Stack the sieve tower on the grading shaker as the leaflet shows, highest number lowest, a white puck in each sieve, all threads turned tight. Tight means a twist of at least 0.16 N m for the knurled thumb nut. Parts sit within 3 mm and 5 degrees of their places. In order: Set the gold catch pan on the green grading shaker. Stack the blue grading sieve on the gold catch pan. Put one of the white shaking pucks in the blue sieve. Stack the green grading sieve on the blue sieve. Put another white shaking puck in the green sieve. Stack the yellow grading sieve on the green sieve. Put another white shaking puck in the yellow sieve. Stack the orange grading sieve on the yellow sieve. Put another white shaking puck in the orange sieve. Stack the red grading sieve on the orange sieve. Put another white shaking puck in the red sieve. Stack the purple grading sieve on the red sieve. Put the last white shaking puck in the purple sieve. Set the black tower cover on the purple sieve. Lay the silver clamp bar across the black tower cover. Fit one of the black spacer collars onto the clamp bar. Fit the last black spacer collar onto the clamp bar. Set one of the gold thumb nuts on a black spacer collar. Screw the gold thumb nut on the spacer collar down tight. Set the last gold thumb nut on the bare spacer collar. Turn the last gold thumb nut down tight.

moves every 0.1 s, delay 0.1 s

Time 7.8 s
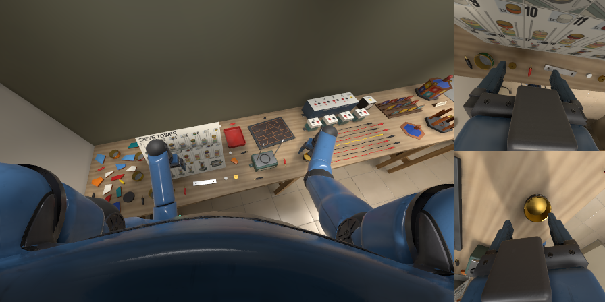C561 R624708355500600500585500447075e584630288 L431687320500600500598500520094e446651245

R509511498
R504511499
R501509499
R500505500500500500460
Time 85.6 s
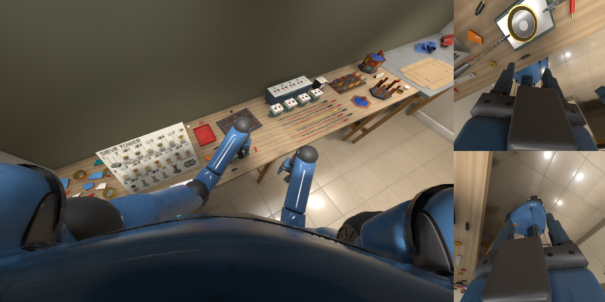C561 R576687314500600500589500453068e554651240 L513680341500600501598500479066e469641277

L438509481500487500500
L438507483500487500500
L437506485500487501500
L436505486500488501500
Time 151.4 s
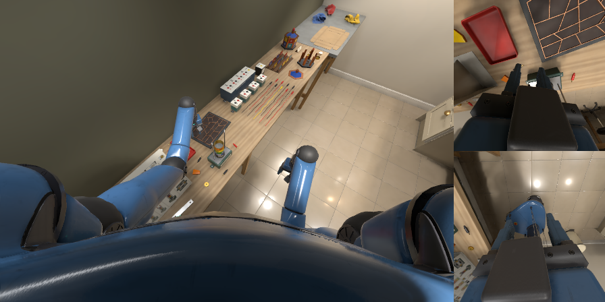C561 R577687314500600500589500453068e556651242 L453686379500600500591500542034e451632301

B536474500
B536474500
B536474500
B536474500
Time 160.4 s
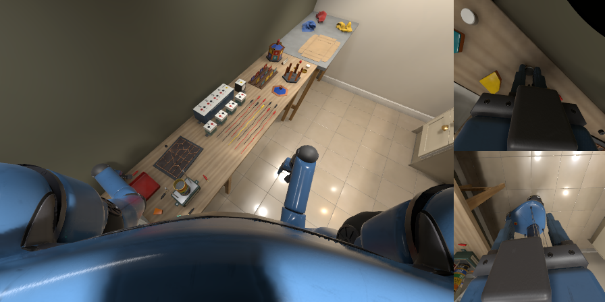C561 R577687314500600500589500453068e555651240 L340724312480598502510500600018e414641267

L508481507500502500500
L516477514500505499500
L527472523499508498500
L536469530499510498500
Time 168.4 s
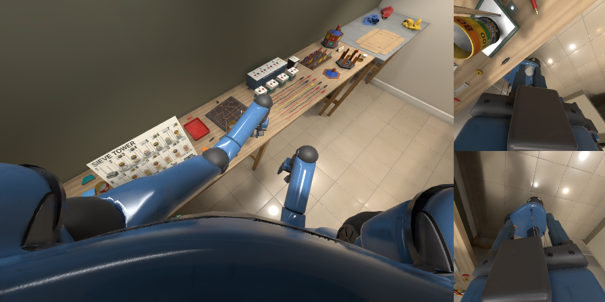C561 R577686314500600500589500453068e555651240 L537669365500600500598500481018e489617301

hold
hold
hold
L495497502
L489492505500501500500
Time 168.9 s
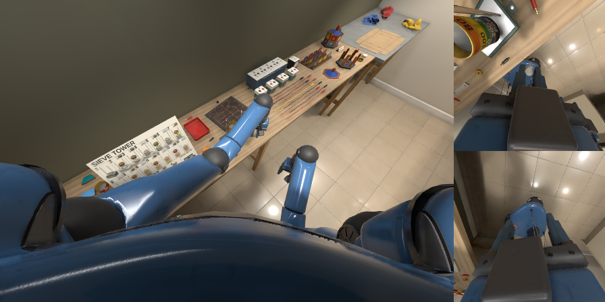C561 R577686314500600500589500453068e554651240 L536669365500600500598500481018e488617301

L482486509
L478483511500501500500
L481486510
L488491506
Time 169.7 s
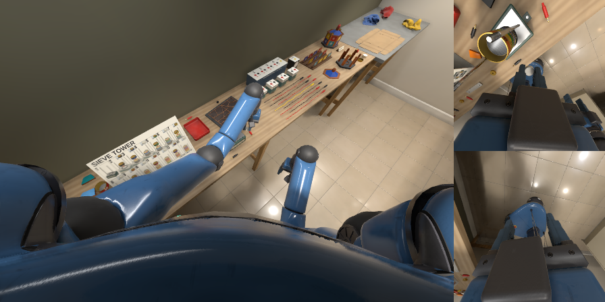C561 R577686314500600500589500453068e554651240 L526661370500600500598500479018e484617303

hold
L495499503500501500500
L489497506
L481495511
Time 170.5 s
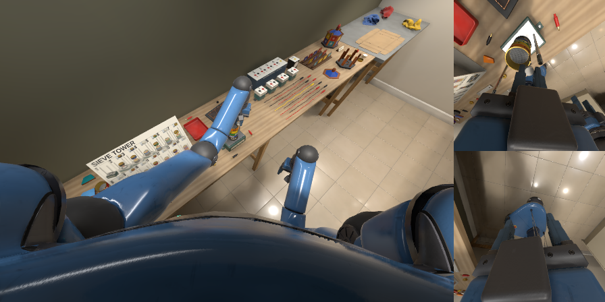C561 R577686314500600500589500453068e555651240 L512659378500600500598500479018e478616308

L488508507
L495509502
L499508500
L500506500
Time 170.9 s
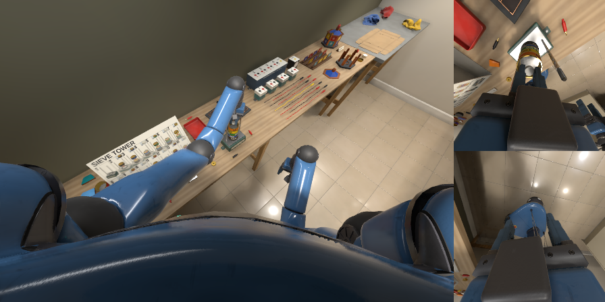C561 R577687314500600500589500453068e554651240 L508662380500600500598500479018e476617309

L500504500
L500503500
L500503500
hold
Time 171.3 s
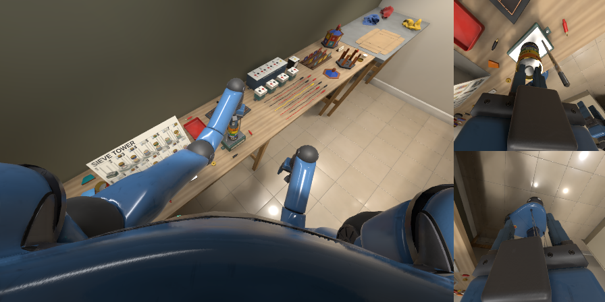C561 R577686314500600500589500453068e555651240 L509664380500600500598500479018e476617308

L500500499
hold
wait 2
L500500500
L500501499
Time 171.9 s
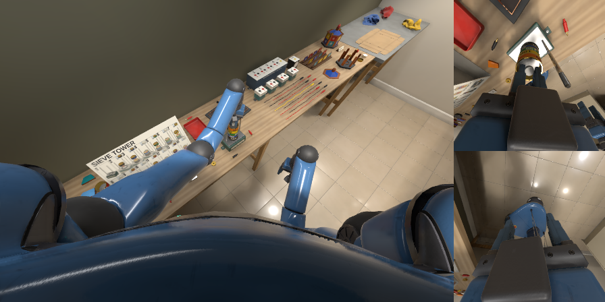C561 R577686314500600500589500453068e555651240 L509664380500600500598500479018e476617308

L500502499
L500503499
L500504500
L500505500
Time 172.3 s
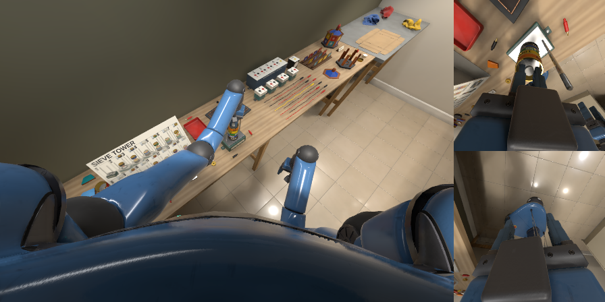C561 R577686314500600500589500453068e555651240 L508666380500600500598500479018e476618308

L500504500
L500504500
L500504500
L500504500
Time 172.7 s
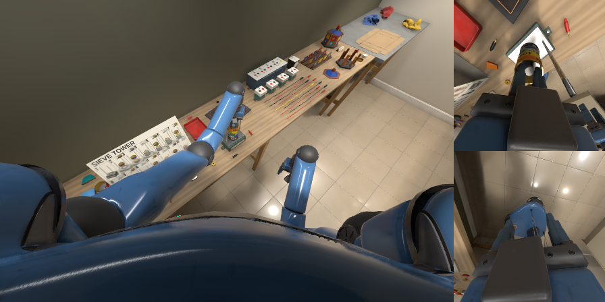C561 R577687314500600500589500453068e555651240 L509668380500600500598500479018e476618308

L500505500
L500504500
L500503499
hold
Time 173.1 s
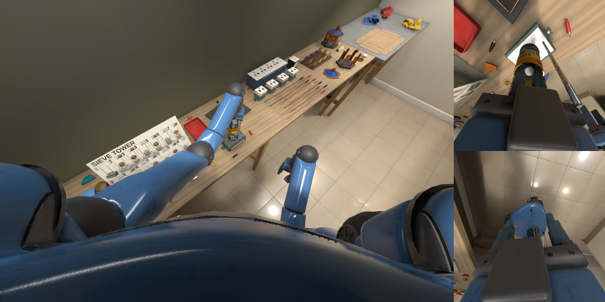C561 R577687314500600500589500453068e555651240 L509669380500600500598500479018e476618308

L500500500
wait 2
L500500500500500500510
L500500500500500500503
hold
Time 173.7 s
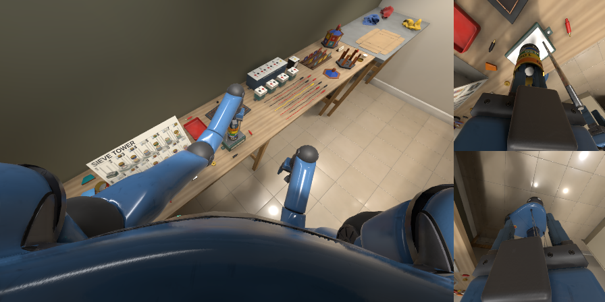C561 R577686314500600500589500453068e555651240 L509670380500600500598500479020e476618308

hold
hold
hold
hold
hold
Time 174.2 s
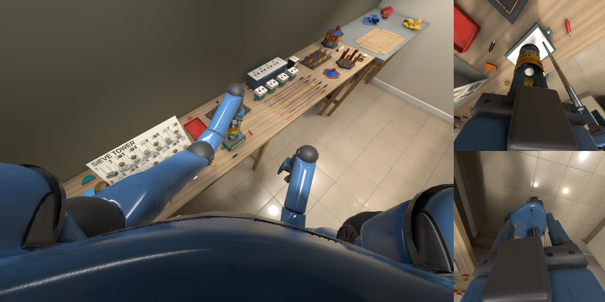C561 R577687314500600500589500453068e555651240 L509670380500600500598500479021e476618308

L500493499
L500488499
L500486500
L500488500
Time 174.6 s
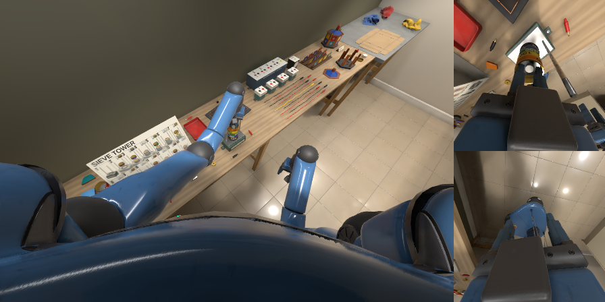C561 R577686314500600500589500453068e555651240 L509666380500600500598500479021e476618308

L500492500
hold
L500499500
hold
hold
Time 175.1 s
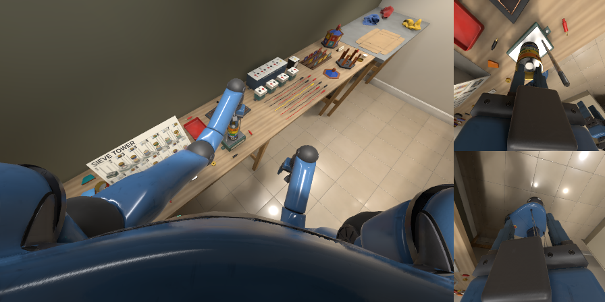C561 R577687314500600500589500453068e555651240 L509664380500600500598500479021e476617308

hold
L496495501
L490491502500499499500
L477489507500496499500
L463489511500493500540
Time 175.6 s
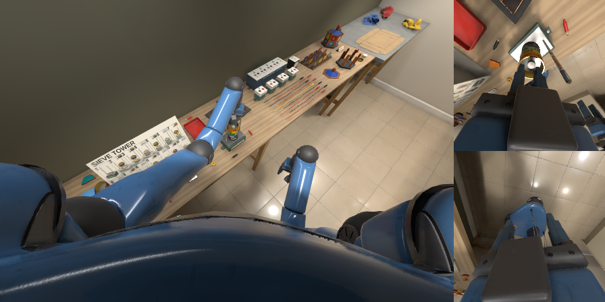C561 R577687314500600500589500453068e554651240 L507662381500600500598500479021e475617309

R499500500 L450487515500491500540
L442488517500489500540
L439488517500488500540
L438488516500487500540
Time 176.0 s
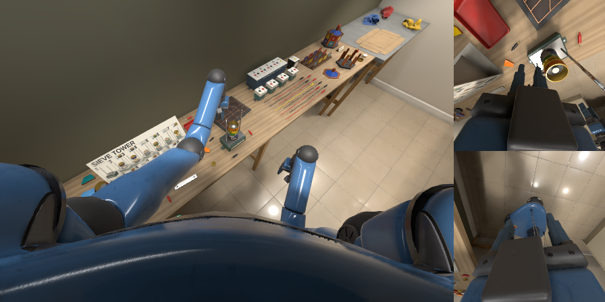C561 R577687314500600500589500453068e555651240 L483656388501600500600499495026e462617313

L438487514500486501540
L438487512500486501527
L438487510500486500500
L437489508500485500500
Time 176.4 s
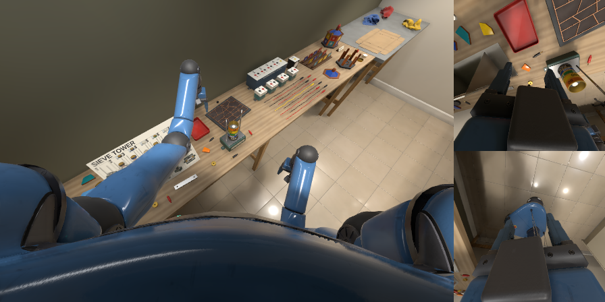C561 R577687314500600500589500453068e554651240 L455650394501600500599499516075e449614317

L436491504500485501500
L436492500500486501500
L436497495500488500500
L437501490500489500500
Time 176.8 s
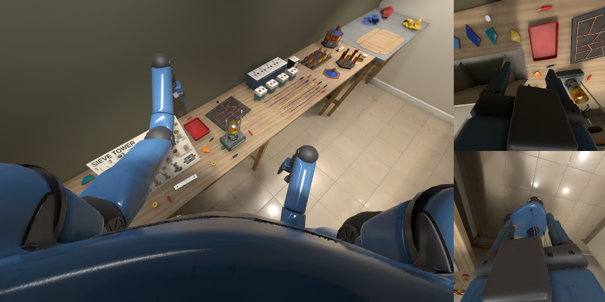C561 R577687314500600500589500453068e555651240 L427647395500600500593500537075e435611318

L438506483500489500500
L440509478500490501500
L442511473500489501500
L444511469500487500500
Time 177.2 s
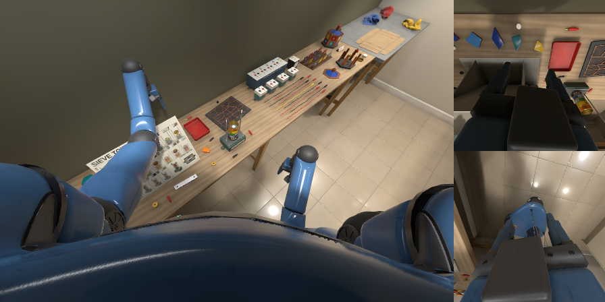C561 R577687314500600500589500453068e555651240 L403649388500600500587500550075e425613315

L446510467500484500500
L447509465500481500500
L447508463500478501500
L448506462500476501500
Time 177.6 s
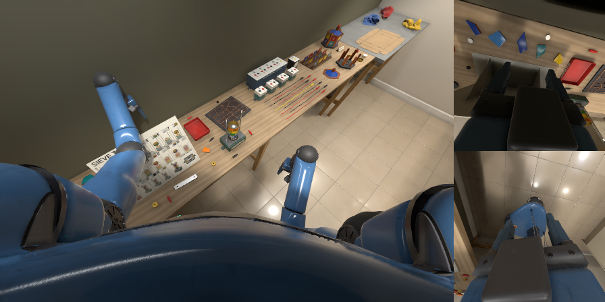C561 R577687314500600500589500453068e555651240 L376654371501600500569499573075e411619303

L449505461499474500500
L450504460499472500500
L450504459500471500500
L451505458500471500500
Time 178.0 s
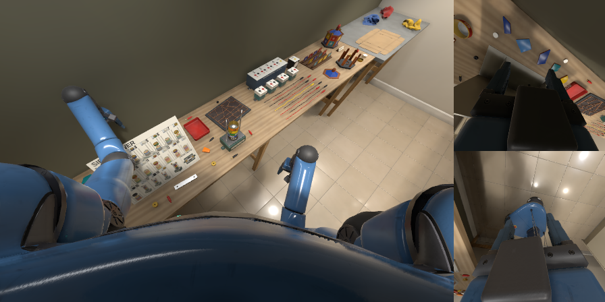C561 R577687314500600500589500453068e555651240 L356657356501600500539500592075e404620297

L453507457499471501500
L455508455499471501500
L458511453500472500500
L462516452500475500500
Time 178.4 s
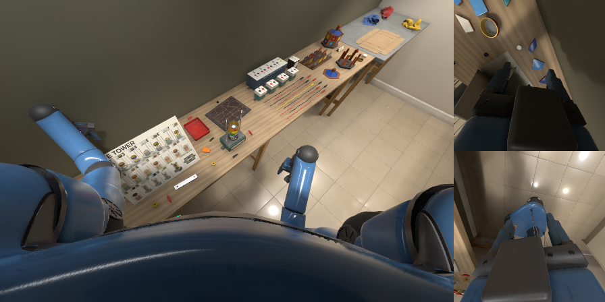C561 R577687314500600500589500453068e555651240 L332660334501600500490500599075e392620285

L472525451500482501500
L484534452500489501500
L499544458500498500500
L510549465500506500500
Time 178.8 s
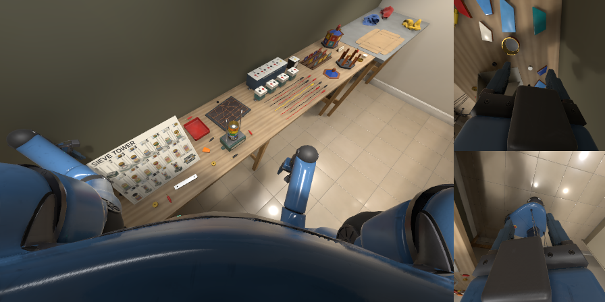C561 R577687314500600500589500453068e555651240 L322673313501600500466500594075e392626273

L515549475500509501500
L514544485500509501500
L509531493499506500500
L504517498499503500500
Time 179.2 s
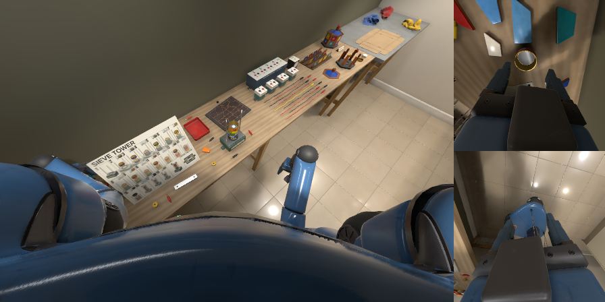C561 R577687314500600500589500453068e554651240 L328694303500600500478500598075e399634268

L501508500
L500505499
L500502500
L500500500
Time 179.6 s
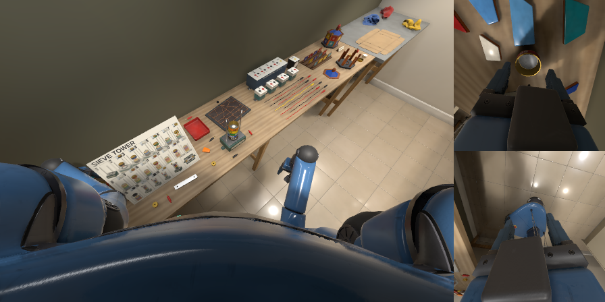C561 R577687314500600500589500453068e555651240 L328697303500600500479500598075e400634268

hold
hold
L500506499
L499512498
L499516498
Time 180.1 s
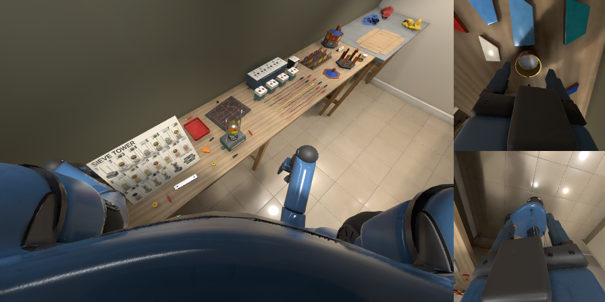C561 R577687314500600500589500453068e555651240 L328699303500600500479500598075e399634268

L500516499
L500512499
L500507500500500500460
L500503500500500500460
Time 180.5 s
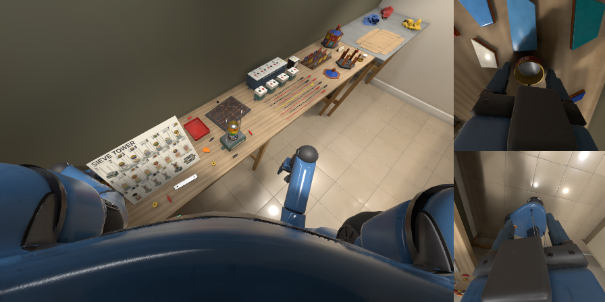C561 R577687314500600500589500453068e555651240 L328705302500600500479501598075e399633268

L500501500500500500460
L500500500501500500460
L500500500501500500460
L500500500500500500490
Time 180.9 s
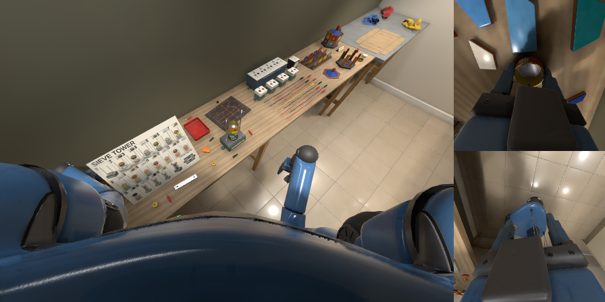C561 R577687314500600500589500453068e555651240 L328706302501600500479500598058e398633268

L500500500500500500490
L500500500500500500490
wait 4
L500493500
L499484500
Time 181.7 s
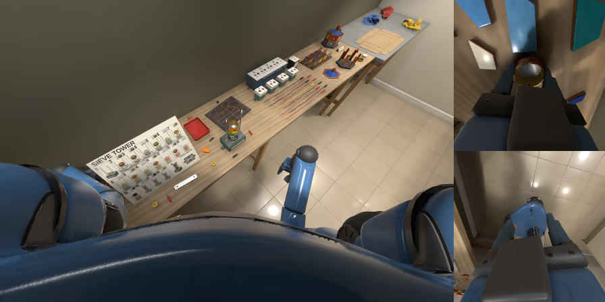C561 R577687314500600500589500453068e555651240 L328705302500600500479500598058e399633268

L494471499
L487459499
L479450502500501500500
L475447506500502500500
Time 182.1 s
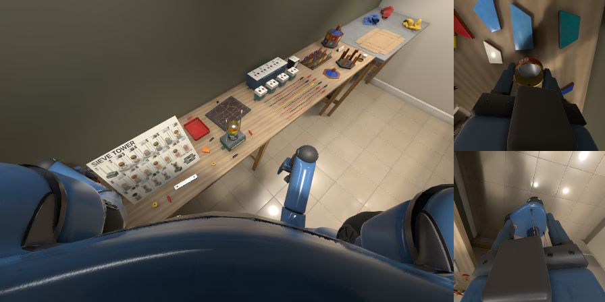C561 R577687314500600500589500453068e554651240 L322688303500600500480500598058e395630269

L478447515500505500500
L487450525500509500500
L504457536499513500500
L520466543499515500500
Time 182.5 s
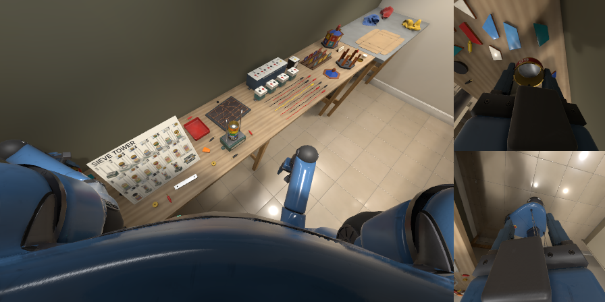C561 R577686314500600500589500453068e555651240 L318667313500600500493500600058e387621276

L532476547500516500500
L538483547501517500500
L541489546500517500500
L543492544500516500500
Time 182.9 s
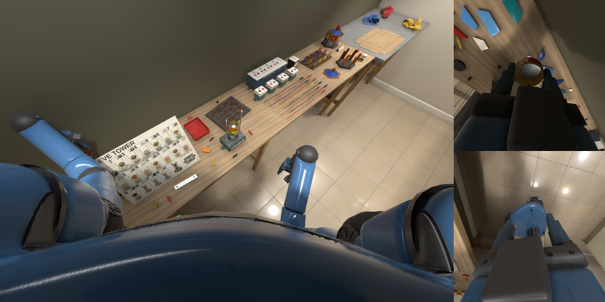C561 R577687314500600500589500453068e554651240 L333658334500600500518500598058e394621286

L545494543500516499500
L546496543500516499500
L546497542500516500500
L547497541500516500500
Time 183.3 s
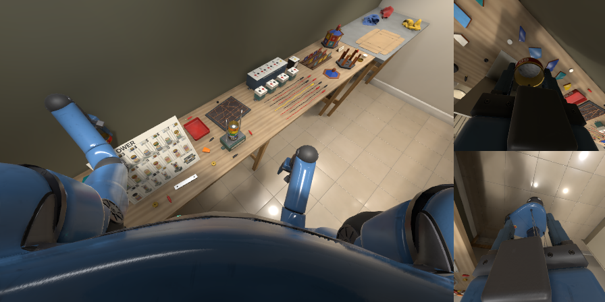C561 R577687314500600500589500453068e555651240 L353657353500600499542501591058e403621295

L548497541501516500500
L549498540501516500500
L549499539500515499500
L549499538500515499500
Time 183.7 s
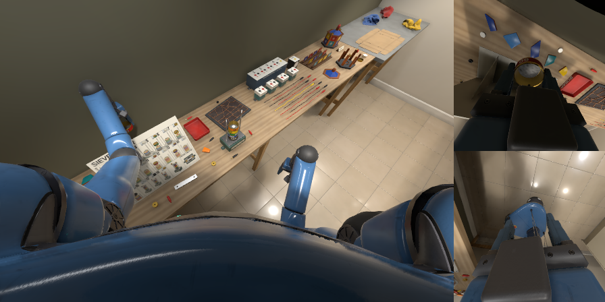C561 R577687314500600500589500453068e555651240 L374656371500600500562501578058e413619304

L551499536500516500500
L552499536501516500500
L552499534501516500500
L554498532500516500500
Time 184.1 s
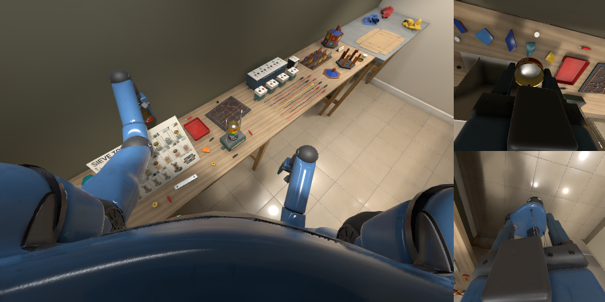C561 R577687314500600500589500453068e555651240 L397656387500600500580500560058e423614313

L556498529500517500500
L556497527501517500500
L558496521500518499500
L560495515500519499500
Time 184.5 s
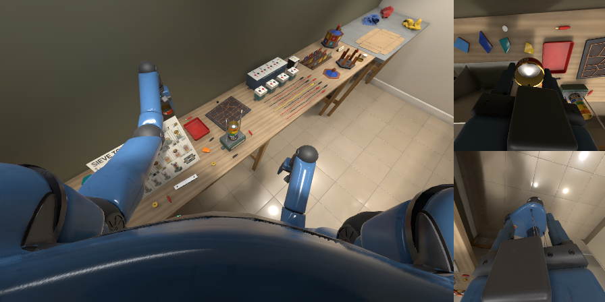C561 R577687314500600500589500453068e555651240 L422655399500600499593501537058e435607321

L562495508501520500500
L562494501501522500500
L562494494500526500500
L561495489499531500500
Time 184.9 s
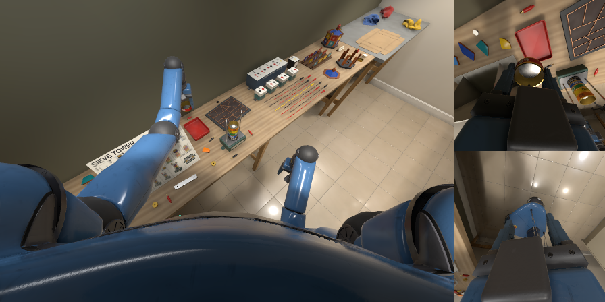C561 R577687314500600500589500453068e555651240 L450653400499600500600501503058e448608321

L559498490499537500500
L557501494500540499500
L558503495500538499500
L559504492500531500500
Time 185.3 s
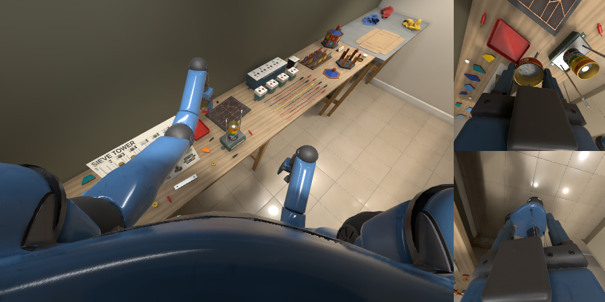C561 R577687314500600500589500453068e555651240 L476653397500600500585500448058e461608320

L558503483500512500500
L556502475500493500500
L549502471500478499500
L539503470500470499500
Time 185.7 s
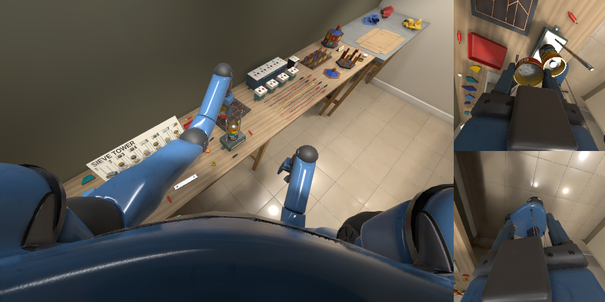C561 R577687314500600500589500453068e554651240 L500655388499600500587501451058e473612314

L527507476500474500500
L516511484500482500500
L507510493500490499500
L502506499
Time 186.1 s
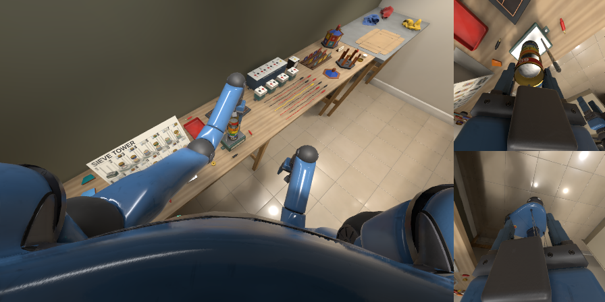C561 R577687314500600500589500453068e554651240 L509658380500600501598500478058e476616309

L500504500
L499505500
L499505500
L500504500
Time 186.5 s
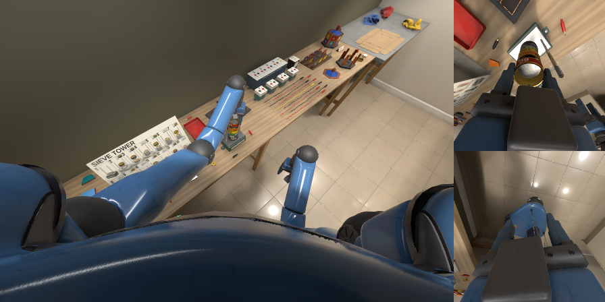C561 R577687314500600500589500453068e555651240 L509660380500600500598500479058e476617308

hold
hold
L500500500
hold
hold
